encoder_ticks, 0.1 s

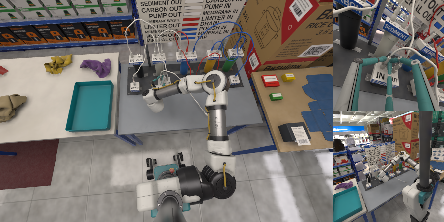R joints 117 13 -125 103 -145 82 31, 744 -69 889, 90 -23 -38, -24 -97 2, 5, tips 0 -13 198, 4 6 196, -3 6 196. Torso joints 244. Base. Camera 153 -13 1741, 35 -6 -93, -16 -99 0
3380,2200,627,3225,395,2980,2397,5,0,-13,198,4,6,196,-3,6,196,244,0,0,2048

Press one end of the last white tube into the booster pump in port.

3379,2200,626,3224,395,2979,2397,44,0,22,182,-27,-22,174,30,-17,174,244,0,0,2048
